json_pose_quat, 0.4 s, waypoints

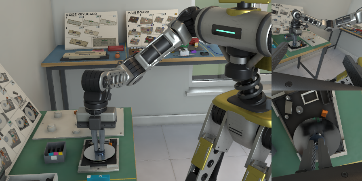R 518 -98 846, 1 0 -100, -83 56 -1, 7. L 255 302 1074, 26 -96 -10, -96 -26 -3, 110. Base. Camera 845 663 1327, -49 -80 -35, -85 53 -3
{"right": {"position": [0.518, -0.098, 0.846], "rotation": [0.002, -0.467, 0.884, -0.002], "gripper": 0.007}, "left": {"position": [0.255, 0.302, 1.074], "rotation": [0.398, 0.581, -0.459, 0.542], "gripper": 0.110}, "base": [0.000, 0.000, 0.000]}

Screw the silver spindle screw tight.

{"right": {"gripper": 0.022}}
